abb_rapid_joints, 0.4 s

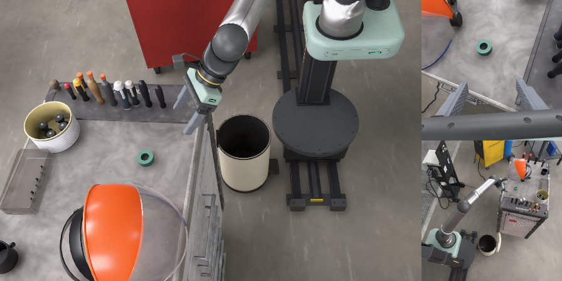R joints 54 39 30 69 -48 48 -122, 595 -487 1059, 29 -54 -79, -92 -38 -8, 77. Torso joints 458. Base. Camera 1163 -332 1823, -54 -9 -83, -4 100 -9
MoveAbsJ [53.8,38.8,29.6,69.2,-47.8,48.2,-121.7], vmax, fine, tool0;
g_MoveTo 76.7;
Set_torso [458.4];
Set_base [0.0,0.0,0.0];

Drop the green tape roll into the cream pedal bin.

MoveAbsJ [53.9,45.7,31.4,57.3,-48.4,50.6,-135.9], vmax, fine, tool0;
Set_base [-0.2,0.0,0.0];
